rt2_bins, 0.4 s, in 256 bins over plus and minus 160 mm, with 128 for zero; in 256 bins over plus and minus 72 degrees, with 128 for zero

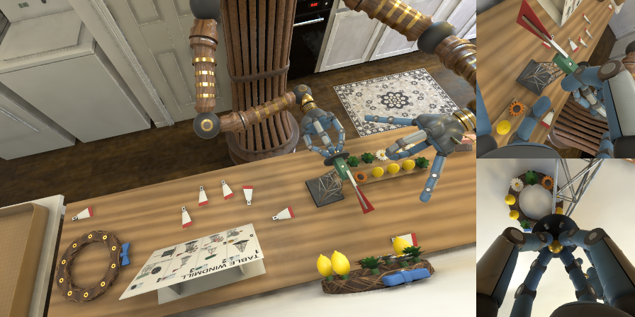R 663 84 1039, 100 6 -1, -5 87 50, 19, tips 0 -20 178, 20 0 178, 1 19 178, -19 0 178. L 760 202 1112, 4 -76 -64, 5 -64 77, 30, tips 0 24 163, 146 0 158, 0 -25 163, -146 0 157. Base. Camera 989 -268 1754, -47 2 -88, 20 98 -9

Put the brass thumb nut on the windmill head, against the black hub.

0 127 128 128 166 130 127 249 128 125 129 132 128 130 128 131 130 124 128 130 128 128 128 128 128 128 216 128 128 128 128 128 128 128 128 128 128 128 128 128 128 128
